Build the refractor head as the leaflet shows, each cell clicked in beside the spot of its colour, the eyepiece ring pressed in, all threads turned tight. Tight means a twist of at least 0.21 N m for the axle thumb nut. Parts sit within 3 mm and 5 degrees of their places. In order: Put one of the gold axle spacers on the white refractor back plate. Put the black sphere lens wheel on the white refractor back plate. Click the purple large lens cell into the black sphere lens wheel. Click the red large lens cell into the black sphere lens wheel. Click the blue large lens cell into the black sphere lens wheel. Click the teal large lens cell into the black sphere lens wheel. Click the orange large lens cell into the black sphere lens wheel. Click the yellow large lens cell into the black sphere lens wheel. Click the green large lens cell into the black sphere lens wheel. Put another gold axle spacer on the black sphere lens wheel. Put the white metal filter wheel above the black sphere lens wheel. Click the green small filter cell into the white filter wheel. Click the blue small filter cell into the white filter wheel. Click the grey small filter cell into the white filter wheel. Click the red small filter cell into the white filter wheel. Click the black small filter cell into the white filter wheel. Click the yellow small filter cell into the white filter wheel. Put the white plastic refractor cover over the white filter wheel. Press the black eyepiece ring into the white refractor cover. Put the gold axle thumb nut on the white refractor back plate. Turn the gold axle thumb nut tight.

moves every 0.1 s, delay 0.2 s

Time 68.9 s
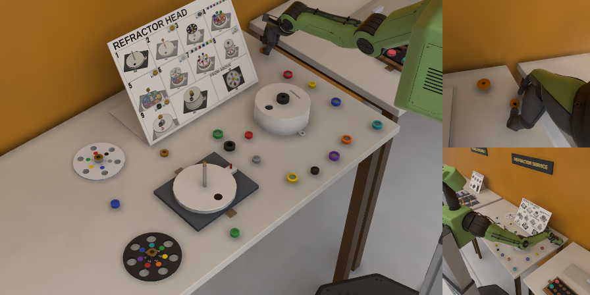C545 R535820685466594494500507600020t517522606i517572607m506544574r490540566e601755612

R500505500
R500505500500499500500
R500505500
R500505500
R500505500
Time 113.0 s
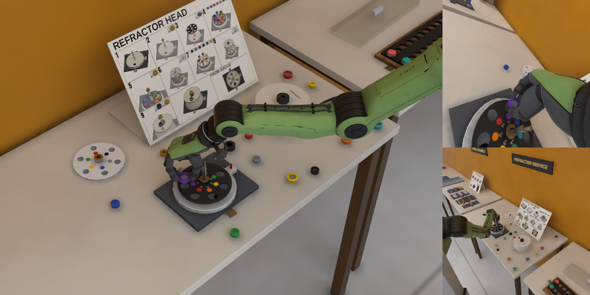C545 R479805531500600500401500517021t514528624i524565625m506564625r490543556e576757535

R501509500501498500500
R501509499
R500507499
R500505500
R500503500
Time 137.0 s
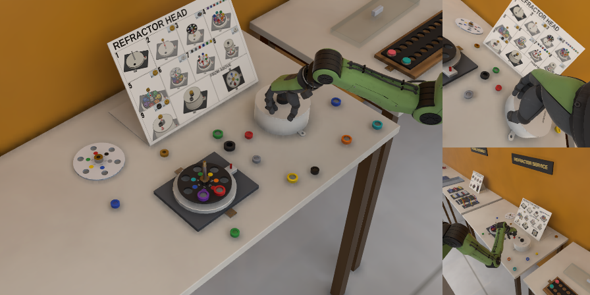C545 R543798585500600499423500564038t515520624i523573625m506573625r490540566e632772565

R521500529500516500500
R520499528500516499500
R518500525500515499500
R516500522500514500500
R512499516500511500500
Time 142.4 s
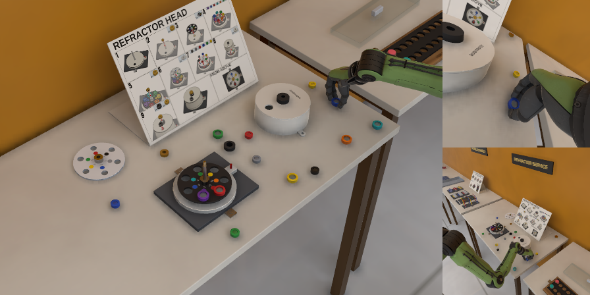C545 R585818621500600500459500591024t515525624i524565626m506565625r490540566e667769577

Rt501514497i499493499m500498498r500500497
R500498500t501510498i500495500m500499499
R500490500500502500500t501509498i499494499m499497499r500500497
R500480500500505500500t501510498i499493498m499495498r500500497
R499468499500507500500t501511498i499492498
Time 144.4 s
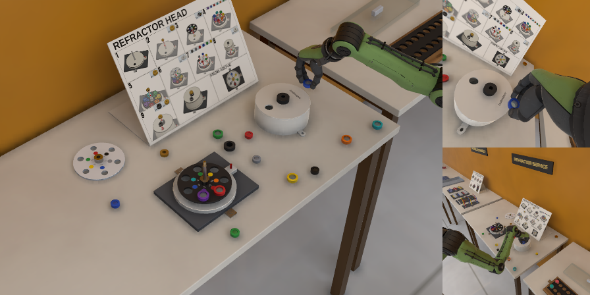C545 R561794612500600500441500581021t515527624i524563626m506563625r490543556e645767574

R498500499 B510500537
B514501551
R497500499500499499500 B517501561
B519501567
R500500499500500500500 B520501571
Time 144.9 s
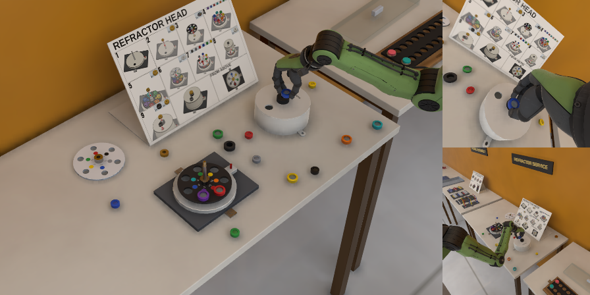C545 R546794601499600500433500575021t515527624i524563626m506563625r490543556e632767572

B520501572
B519501568
Rt503517495i498489496 B517501561
B514501552
R501499500 B511501539
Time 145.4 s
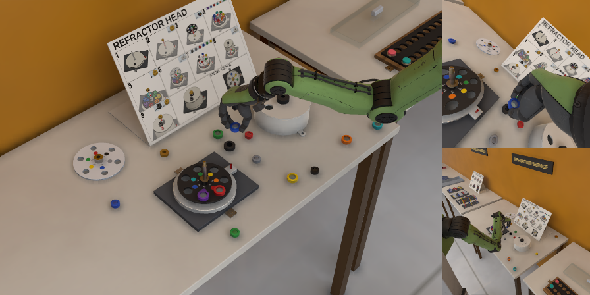C545 R510794566500600500416500555021t515527624i524563626m506563625r490543556e602767560

B507500523
R501499501
R502499502
hold
Rm500494498
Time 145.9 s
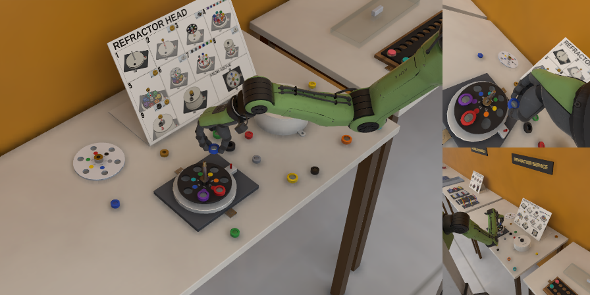C545 R497794547500600500410500544021t515526624i524563625m506563625r490543556e588767552

hold
hold
hold
R500498500
R498491497
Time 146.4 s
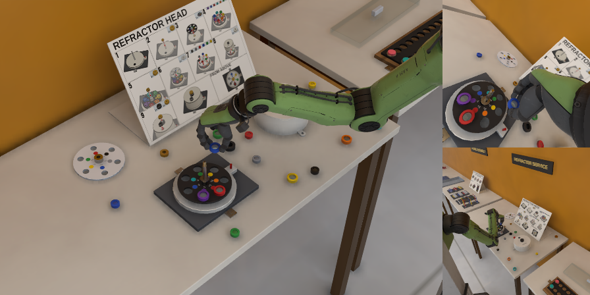C545 R497794547500600500410500544021t515527624i524563625m506563625r490543556e589767553

R495485493500499500500
R487485483500494500500
R479490473500488500500
R473497466500485500500
R472505464500485500500
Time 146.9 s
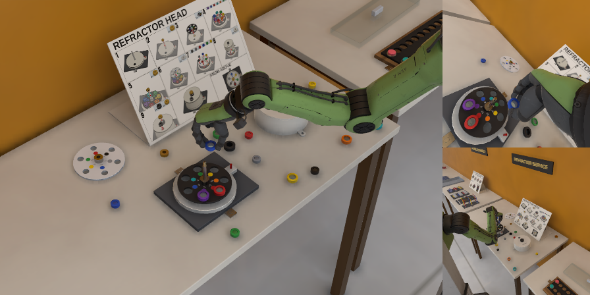C545 R493788542500600500408500538021t515527624i524563625m506563625r490543556e585766550

R476519468500487500500
R482531476500490500500
R491533487500494501500
R497527495500497501500
R500519499
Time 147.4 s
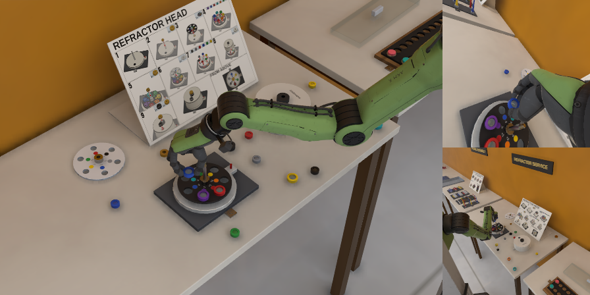C545 R481797526501600500401501515021t515527624i524563625m506563625r490543556e576763536

R500510500
R500505500
R500502500500500500500
R500501500
hold
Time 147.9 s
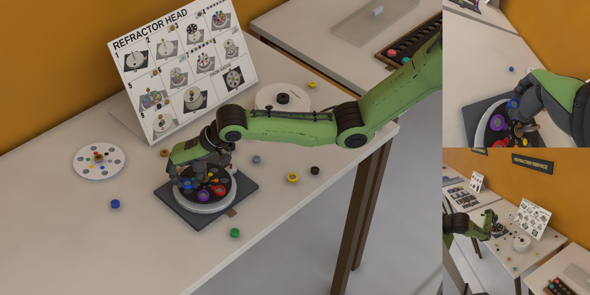C545 R480804526500600500401500514021t515527624i524563625m506563625r490543556e577764535

hold
R501504501499502501500
R502509502498504502500
R501509502498503501500
R500506501
R500504500
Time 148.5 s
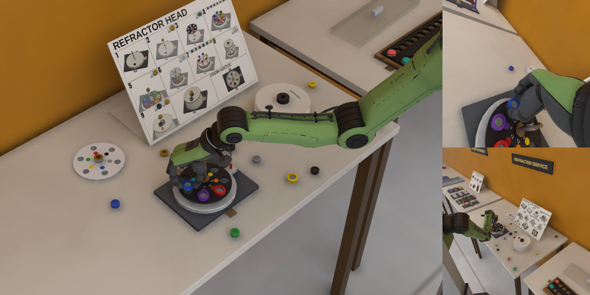C545 R481806526499600498401499516021t515527624i524563625m506563625r490543556e578765535

R500505499
R500504499
R500501500
R500500501
R499500502
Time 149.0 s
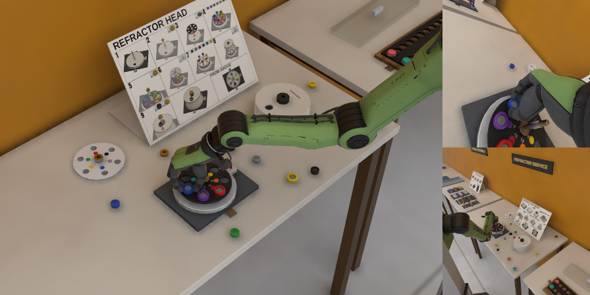C545 R481809526499600497401499517021t515527624i524563625m506563625r490543556e578765535

R498500502
R498500502
hold
hold
hold
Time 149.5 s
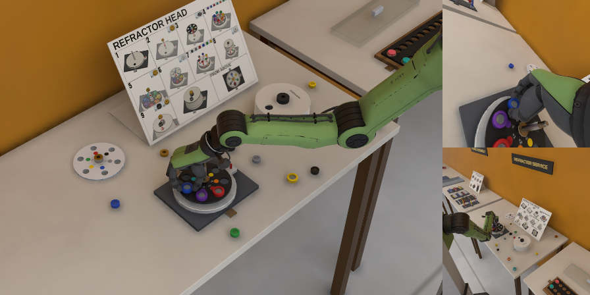C545 R480809527499600497402499517021t515527624i524563625m506563625r490543556e578765535

R500499500501498500500t501509498i499494498m500497499
R500499500502497499500t501500500i500499500m500499500
R500499500502498499500t500499500i500501500m500501500
R500498500t500498500i500503500m500503500
R500496500t500497500i500504500m500504500
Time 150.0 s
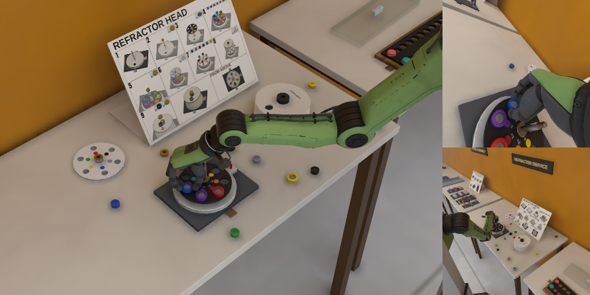C545 R480809527500600499401500515024t515525624i524564626m506564625r490543556e578764535

R500495500
R500495500t500499500i500503500m500503500r500499502
R500495500t500501500i500502500r500499505
Rm500502500r500499506
Rr500499506
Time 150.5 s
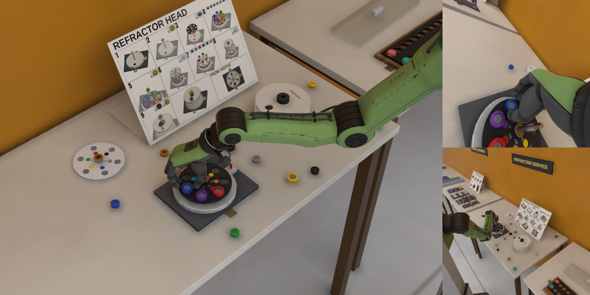C545 R480807528500600500401500515031t515522624i524569625m506568625r490542557e577764535

Rr500499505
hold
Rt500505500i500495500m500496500r500500502
Rm500495500
R500500500t500505500i500494500m500495500r500500501
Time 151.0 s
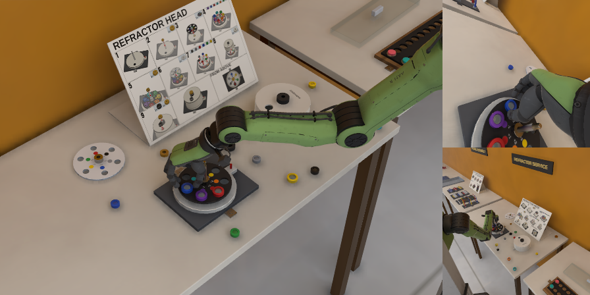C545 R480806528500600500401500515031t515523624i524569626m507570625r490540565e577764536

Rt499505500i500494500m500495500
Rt499504500i500494500m500495500
Rt500504500i500494500m500495500
Rt500505500i500494500m500495500
Rt500505500i500494500m500495500
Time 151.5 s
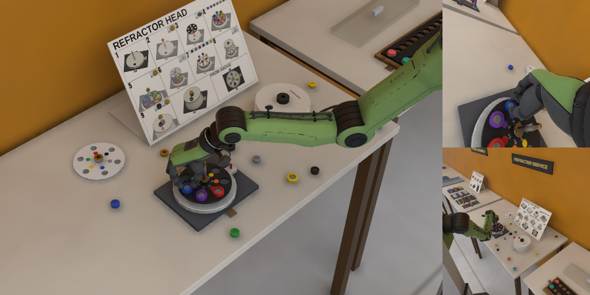C545 R480807528500600500401500515014t515531624i524559626m507561625r490540566e577764536

Rt500505500i500494500m500494500
Rt500505500m500494500
Rt500505500i500497499m500495500
R500502500t500505500
R500504500t500503499i499498499m500498499
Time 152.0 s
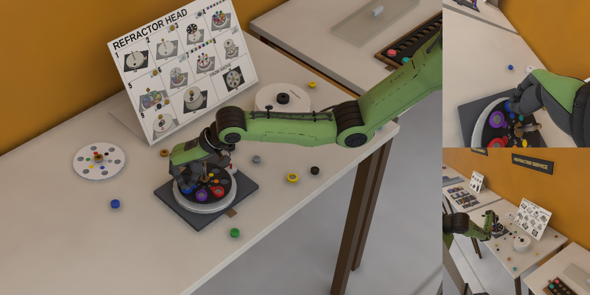C545 R480806528500600500401500515000t515538625i524552626m507553626r490540566e577764536

R500506500t501509497i498496499m499495498r500500498
R500509500t502515494i498493497m499493496r500500497
R500512500t502517493i498492497m499492496
R500515500r500500497
R500515501r500500497
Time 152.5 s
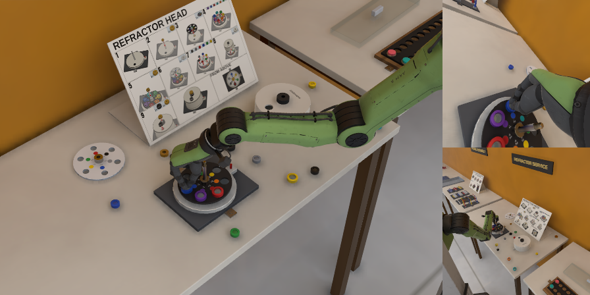C545 R480807527499600500401499514000t514542624i523549625m506549624r490540564e577764535

hold
Rr500500497
hold
R500513501t503515494
R499504501t502507497i500502500m500501499r500500501
R500492501t501491500i501514501m500513501r500500505
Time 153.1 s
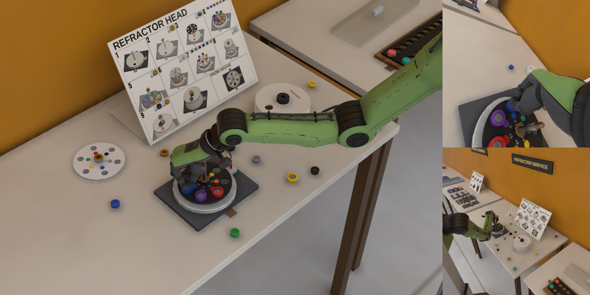C545 R480808527498600500401499514000t514542624i523548625m506549624r490541560e577764535

R503474502500502500500t501480501i501519501m500518501r500499506
R509458504500504500500t500478502i500516501m500520501r500500506
R524459508500506500500t500486501i500513500r500500503
R537470513500507500500
R546485517500509500500
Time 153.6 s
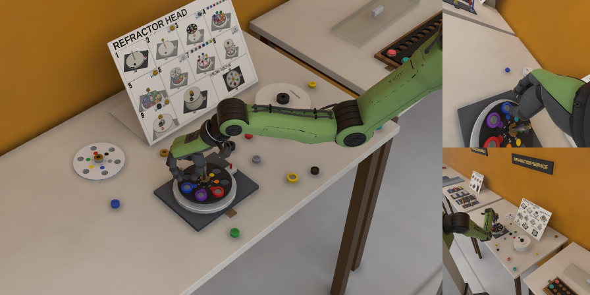C545 R481798528500600500402500517025t515526624i524566626m506567625r490540565e577764537

R549497518500509499500
R548508517500508499500
R541515515500507499500
R526518509
R510517503500500499500
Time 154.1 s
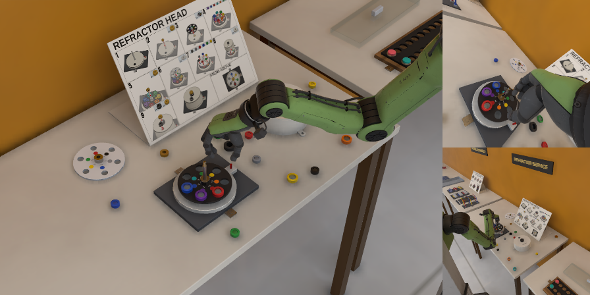C545 R505791537499600500405499532037t515521625i524573626m506573625r490540566e594771549

R501511500
hold
R500500500
hold
B500500499
